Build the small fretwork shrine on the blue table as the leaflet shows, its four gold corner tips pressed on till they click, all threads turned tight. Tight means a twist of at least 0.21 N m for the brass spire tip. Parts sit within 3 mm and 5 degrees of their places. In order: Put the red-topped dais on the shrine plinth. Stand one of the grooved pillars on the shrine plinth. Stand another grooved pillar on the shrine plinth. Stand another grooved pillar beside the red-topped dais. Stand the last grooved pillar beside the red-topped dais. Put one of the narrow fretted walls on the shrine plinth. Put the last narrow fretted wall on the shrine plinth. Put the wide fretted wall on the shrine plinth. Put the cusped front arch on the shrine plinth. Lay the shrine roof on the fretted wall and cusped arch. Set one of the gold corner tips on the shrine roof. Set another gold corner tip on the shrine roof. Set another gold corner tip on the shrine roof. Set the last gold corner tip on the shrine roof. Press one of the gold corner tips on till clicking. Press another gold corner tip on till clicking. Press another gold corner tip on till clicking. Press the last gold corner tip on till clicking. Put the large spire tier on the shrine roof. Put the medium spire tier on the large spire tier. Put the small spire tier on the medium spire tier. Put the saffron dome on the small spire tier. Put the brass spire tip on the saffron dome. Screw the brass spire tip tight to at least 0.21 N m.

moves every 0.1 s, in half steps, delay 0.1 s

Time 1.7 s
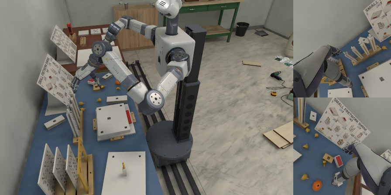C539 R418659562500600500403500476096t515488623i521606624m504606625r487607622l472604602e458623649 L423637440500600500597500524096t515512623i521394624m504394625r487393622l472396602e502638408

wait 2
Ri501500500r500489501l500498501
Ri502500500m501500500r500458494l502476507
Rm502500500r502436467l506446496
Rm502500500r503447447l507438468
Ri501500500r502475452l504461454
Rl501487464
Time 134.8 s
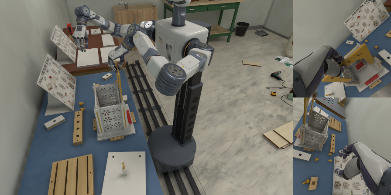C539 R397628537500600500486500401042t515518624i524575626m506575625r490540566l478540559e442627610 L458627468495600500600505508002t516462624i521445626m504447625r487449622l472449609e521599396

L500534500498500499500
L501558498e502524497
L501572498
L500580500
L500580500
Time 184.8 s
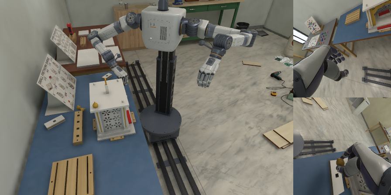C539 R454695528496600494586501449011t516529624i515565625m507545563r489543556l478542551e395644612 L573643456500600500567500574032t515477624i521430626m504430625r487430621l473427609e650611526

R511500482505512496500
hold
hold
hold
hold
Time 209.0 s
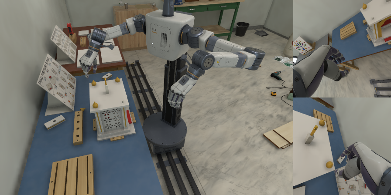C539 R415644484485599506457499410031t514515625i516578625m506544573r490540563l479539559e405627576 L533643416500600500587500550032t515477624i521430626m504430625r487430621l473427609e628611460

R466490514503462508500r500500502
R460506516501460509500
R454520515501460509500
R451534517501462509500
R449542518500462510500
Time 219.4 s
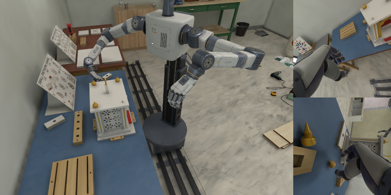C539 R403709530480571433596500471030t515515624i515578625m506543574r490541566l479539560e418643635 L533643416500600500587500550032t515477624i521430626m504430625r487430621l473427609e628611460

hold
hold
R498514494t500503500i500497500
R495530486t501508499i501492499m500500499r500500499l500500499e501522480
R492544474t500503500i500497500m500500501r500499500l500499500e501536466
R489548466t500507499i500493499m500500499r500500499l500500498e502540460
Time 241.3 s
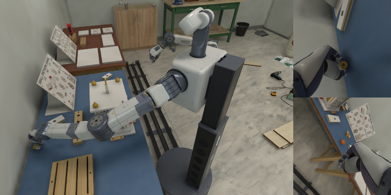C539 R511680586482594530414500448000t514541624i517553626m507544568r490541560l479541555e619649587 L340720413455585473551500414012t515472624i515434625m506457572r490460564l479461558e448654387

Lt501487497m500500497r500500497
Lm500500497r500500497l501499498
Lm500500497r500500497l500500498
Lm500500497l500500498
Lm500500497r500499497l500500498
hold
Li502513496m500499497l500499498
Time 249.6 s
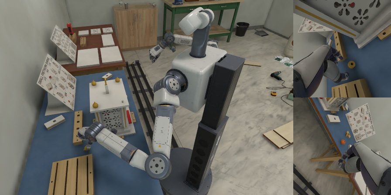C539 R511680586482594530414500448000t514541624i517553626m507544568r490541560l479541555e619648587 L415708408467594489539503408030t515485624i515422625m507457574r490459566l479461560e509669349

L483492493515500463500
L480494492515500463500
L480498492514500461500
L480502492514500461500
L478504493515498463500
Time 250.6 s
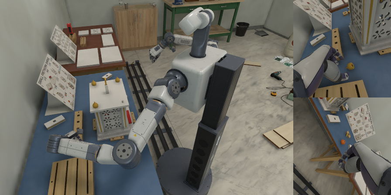C539 R511680586482594530414500448000t514541624i517553626m507544568r490541560l479541555e619648587 L407709406533593517542502409030t515485624i515422625m507457574r490459566l479461560e479658355

L478514493512498468500e440492544
L481512494511498473500e449506545
L484510494510500476500
L489510498509500482500
hold
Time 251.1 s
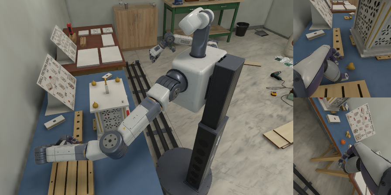C539 R511680586482594530414500448000t514541624i517553626m507544568r490541560l479541555e619649587 L403711404555579526543501410030t515485624i515422625m507457574r490459566l479461560e465658366

L498502501500500497500
hold
hold
L505504504498508501500t500498500i500502500
L510506510497516500500t500496500i500503500
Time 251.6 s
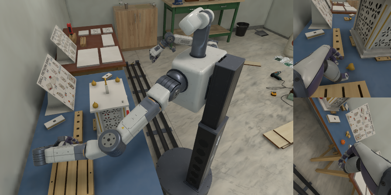C539 R511680586482594530414500448000t514541624i517553626m507544568r490541560l479541555e619649587 L403711404557578527542500409030t515485624i515422625m507457574r490459566l479461560e462660369

L517510517499526498500t501492500i501508500m500500498r500500498l500500498
L520512522500530500500t500498500i500502500m500499500r500501500l500500499
L528524519500522500500t501493499i501507499m500500499r500500499l500500499
L532534512500512500500t500497500i500504500m500500502r500500501l500500501
L529534507t500490501i500510501
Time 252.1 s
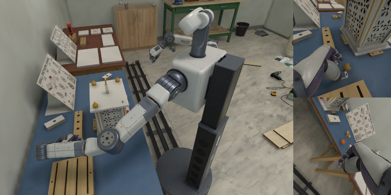C539 R511680587482594530414500448000t514541624i517553626m507544568r490541560l479541555e619649587 L409715408561578515524499403020t515478624i516429625m507456573r490460565l478461559e460662373

L521526505500500500500t500499500i500501500m500500501
L511516502t499499500i499502500
Lt500498499i500504499
Lt500491498i501510498m500500498r500500499l501500499
Lt501486497i502515496m500500497r500500497l501500497
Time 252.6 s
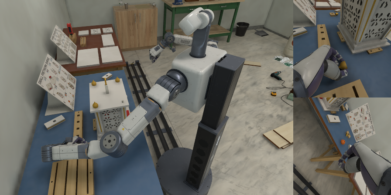C539 R511680586482594530414500448000t514541624i517553626m507544568r490541560l479541555e619649587 L412720409561578514523499403014t515474624i515434625m507457574r490460566l478461559e463664371

Lt501485497i502515496m500500497
Lm500500497r500500497
Lm500500497r500500497l501500498
Lt501486496m500500497l501500498
Lm500500497r500500497l500500498
Lm500500497r500500497l500500498
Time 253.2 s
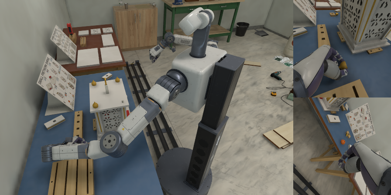C539 R511680586482594530414500448000t514541624i517553626m507544568r490541560l479541555e619649587 L412720409561578514523499403012t515473624i515435625m507456568r491460561l480461555e463664371

hold
Lm500500497r499499497l500499498
hold
L500494500t502483495i503517494m500499498
L500482500t502482495i503518494m500499498r500499499l500499499
L500454500499506506500
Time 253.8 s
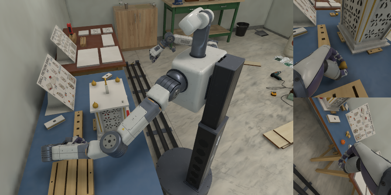C539 R511680586482594530414500448000t514541624i517553626m507544568r490541560l479541555e619649587 L412719409561578514524499403012t515473624i516435625m507456564r490459557l478460552e463664371

L501420502497514517500r500498499l500499499
L504394502495520528500e513414445
L506384501496524532500e512402448
L505382504497526531500
L505386507499526530500
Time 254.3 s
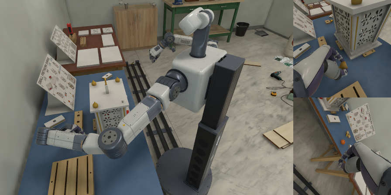C539 R511680586482594530415500448000t514541624i517553626m507544568r490541560l479541555e619649587 L412697409547588503509499400012t515473624i516436625m507455563r490457556l478458551e465649361

L505388504500526532500
L506388501502524530500
L504388502505524531500
L506390508505526531500
L505400518505526531500
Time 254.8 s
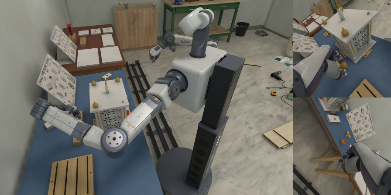C539 R511680586482594530414500448000t514541624i517553626m507544568r490541560l479541555e619649587 L412669410520598497487500401012t515473624i516436625m507455563r490457556l478458551e468644358

L506412530506526530500
L508422543509526530500
L509430555510526532500
L508442568512526531500
L508452578513526530500
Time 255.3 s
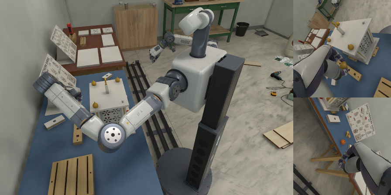C539 R511680586482594530414500448000t514541624i517553626m507544568r490541560l479541555e619649587 L413648420492600502465499406012t515473624i516436625m507455563r490457556l478458551e465638359

L513460579515526529500
L521464576517526527500
L531466566518526526500
L542468553518524526500
L555470540521524527500e508534494
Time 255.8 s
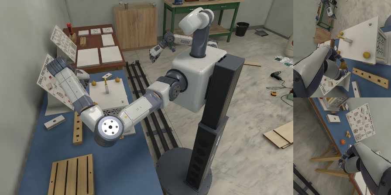C539 R511680586482594530414500448000t514541624i517553626m507544568r490541560l479541555e619649587 L417638439470593519445499417012t515473624i516436625m507455563r490457556l478458551e463630360

L566472525523526526500
L577474509522526524500
L588474497523526523500
L591476490525526522500
L593482486524526520500
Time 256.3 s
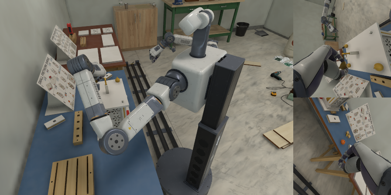C539 R511680586482594530414500448000t514541624i517553626m507544568r490541560l479541555e619649587 L436631444457579543428499430012t515473624i516436625m507455563r490457556l478458551e466644359

L589490487525526519500
L582502489525528519500
L574514487527528518500
L562528488527526515500e538598537
L552546491528526512500e551608545
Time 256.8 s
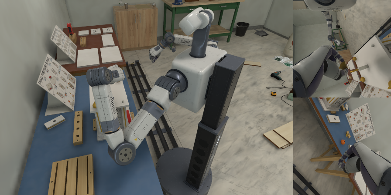C539 R511680586482594530414500448000t514541624i517553626m507544568r490541560l479541555e619649587 L457629442457558569415498448012t515473624i516436625m507455563r490457556l478458551e471667366

L541564493528528512500e567614558
L530580494530528511500e589612558
L517598496530528511500e620594536
L507600495526524509500e623562509
L502586496522518507500e603534497
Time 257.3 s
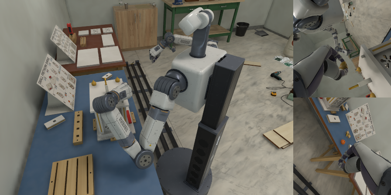C539 R511680587482594530414500448000t514541624i517553626m507544568r490541560l479541555e619649587 L465648441470533590405499469012t515473624i516436625m507455563r490457556l478458551e491695378

L500558497513512505500e564516494
L500528500e528504495
L498508501500502500500
hold
hold
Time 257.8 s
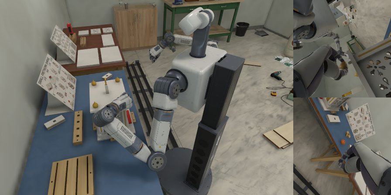C539 R511680586482594530414500448000t514541624i517553626m507544568r490541560l479541555e619648587 L466657441476524594403499476012t515473624i516436625m507455563r490457556l478458551e506699378

L500504497501500502500e507498493
L499508496t503481494e514496488
L499506496e512496489
L500502497e507498495
L500506500e510498493
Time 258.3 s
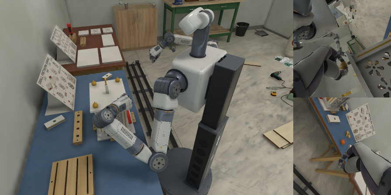C539 R511680586482594530414500448000t514541624i517553626m507544568r490541560l479541555e619649587 L466658440476523594403498476012t516473624i516435625m507455563r490457556l478458551e508699376

L500514500e516496489
L500518500e520494483
L500518500e520494486
L500512500e513496491
Lt501482495e507498495
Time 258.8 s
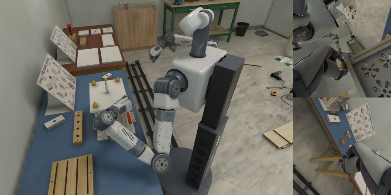C539 R511680586482594530414500448000t514541624i517553626m507544568r490541560l479541555e619649587 L466662440476523594403498476012t517473624i516435625m507455563r490457556l478458551e511697373

hold
hold
Lt501486496i502513496
Lt500495499i500505499
Lt500501500i500499500
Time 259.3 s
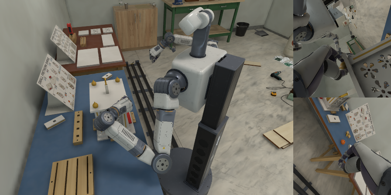C539 R511680586482594530414500448000t514541624i517553626m507544568r490541560l479541555e619648587 L466662440476524594403498476012t517473624i516435625m507455563r490457556l478458551e512697373

Lt500503500i500497500
Lt500505500i500495500
Lt499510500i500490500m500501505r500500503l500501501
Lt499507500m500502507r500501504l501502505
Lt499504500i500495500m500502508r500502507l500501504
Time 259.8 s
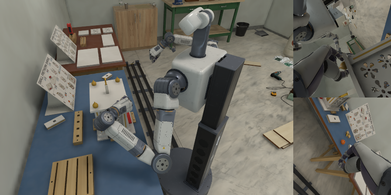C539 R511680586482594530414500448000t514541624i517553626m507544568r490541560l479541555e619648587 L466662440476524594403498476024t516480624i516427626m507456565r490457557l478459552e512697373

Lm499500506l500501503
Lm499499504r500500503l500500502
Lm499499503r500500502
Lr500500502l501500502
L500498497m500500501
L503492491r500500502l500500502
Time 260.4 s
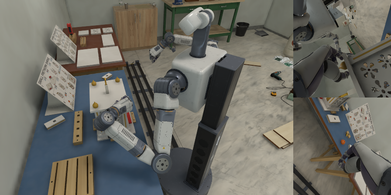C539 R511680586482594530414500448000t514541624i517553626m507544568r490541560l479541555e619648587 L466662440476524594403498476027t515482624i516424626m506457574r490459564l478460557e512697373

L505482482r500501501l500500502
L507460475496496501500
L507438475489494498500
L505412489481488494500e439440445
L501394509473484489500e414412433
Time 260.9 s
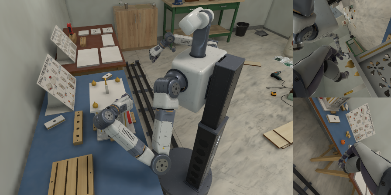C539 R511680586482594530414500448000t514541624i517553626m507544568r490541560l479541555e619648587 L467655436474527593404497474027t515482624i516424626m506457574r490460566l478460559e509694369

L501386526468482488500e394386435
L501386536468480488500e389366446
L503388547469480487500e389350463
L502396552473480485500e396344484
L501416550476484487500e419364496
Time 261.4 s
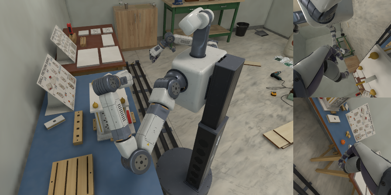C539 R511680586482594530414500448000t514541624i517553626m507544568r490541560l479541555e619649587 L467629441465553577409498460027t515482624i516424626m506457574r490460566l478460559e484664354

L499440540484488491500
L499468523492494496500
hold
hold
hold
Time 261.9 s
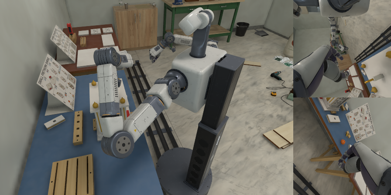C539 R511680587482594530414500448000t514541624i517553626m507544568r490541560l479541555e619649587 L467616449463565566412498452027t515482624i516424626m506457574r490460566l478460559e471641355

L500500500
Lt500501500i500499500m500500501
Lt500507501i501491501m500499512
Lt500517501i504482501m499489532
Lt500524500i507475499m499460547
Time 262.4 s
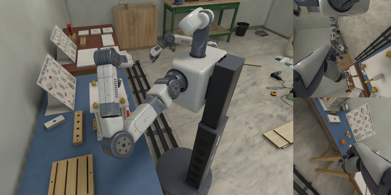C539 R511680586482594530414500448000t514541624i517553626m507544568r490541560l479541555e619649587 L467616449463565566412498452033t515486625i516419626m506457581r490460566l478460559e471642355

Lt500523498m500441539
Li505489498m501454519
Li502494499m501471503
Lm501489499
hold
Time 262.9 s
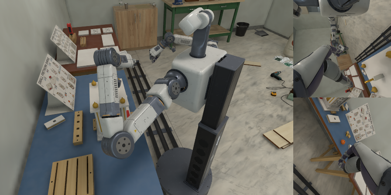C539 R511680586482594530414500448000t514541624i517553626m507544568r490541560l479541555e619649587 L467616449463565567412498452096t515511623i524394624m506398626r490460566l478460559e471642355

B500500504
Lm500499500 B500499517
L500500500 B501499535
B501500550
B501499561
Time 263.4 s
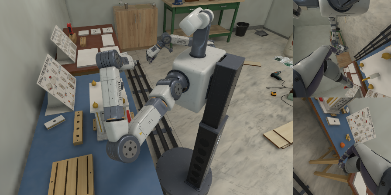C539 R502680583480594528418500442000t514541624i517553626m507544568r490541560l479541555e612649590 L468616442458565564416498446096t515512623i523396625m506394625r490460566l478460559e476642350

B501499565
B501499563
B501499555
B501499543
B500499526
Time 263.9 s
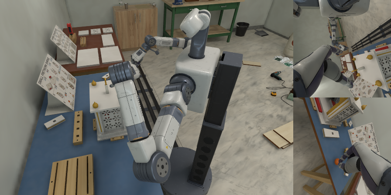C539 R475680564474594524433500426000t514541624i517553626m507544568r490541560l479541555e580649596 L473616420445564553430498429096t515512623i523396625m506394625r490460566l478460559e502642332

hold
hold
hold
hold
hold
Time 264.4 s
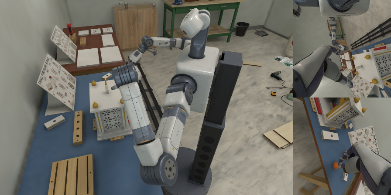C539 R472680562474594523435500424000t514541624i517553626m507544568r490541560l479541555e574649597 L474616418443565551432498427096t515512623i523396625m506394625r490460566l478460559e507642329

hold
hold
hold
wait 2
Le489508505
Le480514510
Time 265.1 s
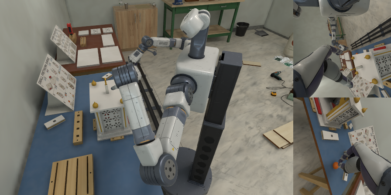C539 R472680562474594523435500424000t514541624i517553626m507544568r490541560l479541555e574649597 L474616417443565551432498427096t515512623i523396625m506394625r490460566l478460559e507642329

Le480516510
Le480514510
Le477514513
Le477516513
Le479516513
